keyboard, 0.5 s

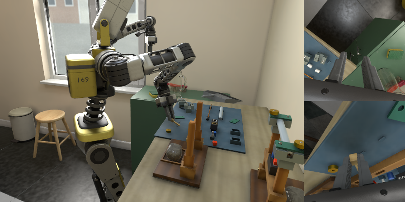R 114 483 1061, 28 86 -42, 83 -1 55, 13. L -10 201 1430, 0 100 0, -20 0 98, 29. Base. Camera 532, 1 34 94, 100 -2 0

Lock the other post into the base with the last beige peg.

R> d9 r47 w1 k1 q17 l1 x13
